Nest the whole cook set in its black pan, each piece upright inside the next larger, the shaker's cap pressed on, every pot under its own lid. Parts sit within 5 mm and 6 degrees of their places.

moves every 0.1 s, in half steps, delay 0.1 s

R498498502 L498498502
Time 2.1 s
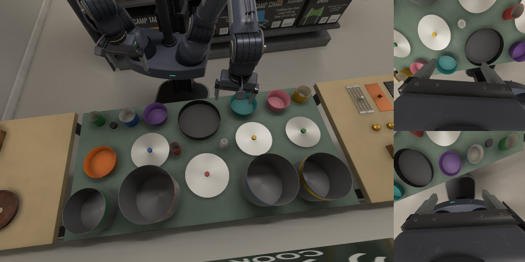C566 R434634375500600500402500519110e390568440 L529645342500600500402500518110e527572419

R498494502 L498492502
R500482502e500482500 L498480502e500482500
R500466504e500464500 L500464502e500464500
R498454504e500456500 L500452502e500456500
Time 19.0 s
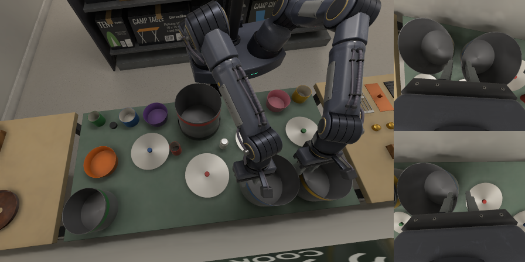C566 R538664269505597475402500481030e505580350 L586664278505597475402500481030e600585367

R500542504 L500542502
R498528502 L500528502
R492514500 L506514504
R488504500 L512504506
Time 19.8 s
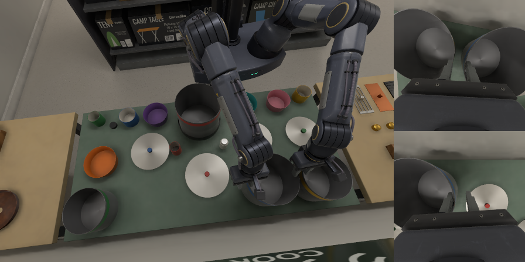C566 R537673269506597475402501480032e504582349 L588673279504597474402499481032e601587366

hold
R488498500
R486494502 L512494506
R478478511 L504478514
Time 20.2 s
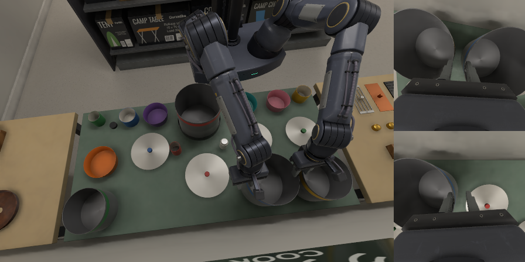C566 R536673269506597475402501480032e504581349 L587673279504597474402499481032e601587366

R471460519 L495460524
R459436533 L485438536
R449420543 L475422547
R443412550 L470412555
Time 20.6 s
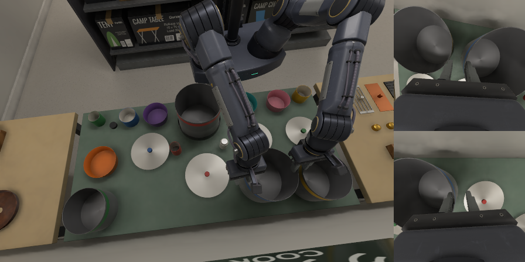C566 R532663274507596474402501480032e498571357 L583663284503597474402499481032e600577372

R441414554 L468414557
R440418556 L464418559
R436420558 L462420561
R436422560 L462422563
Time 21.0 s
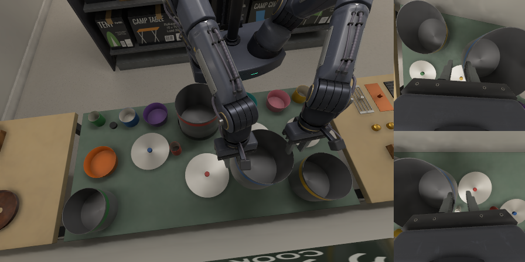C566 R521645286507596474402501480032e488559372 L572645297504597474402499481032e597565384

R436424562 L460424565
R434424564 L458426567
R432428564 L458430567
R430432568 L456432571
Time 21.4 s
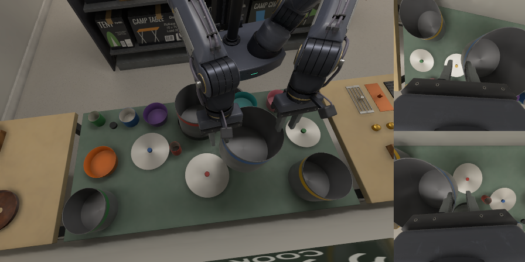C566 R510629300507596474402501480032e478552389 L561629310504596474402499481032e595557395

R428440570 L452440573
R422448574 L448448577
R420460578 L444462582
R418478582 L442478586
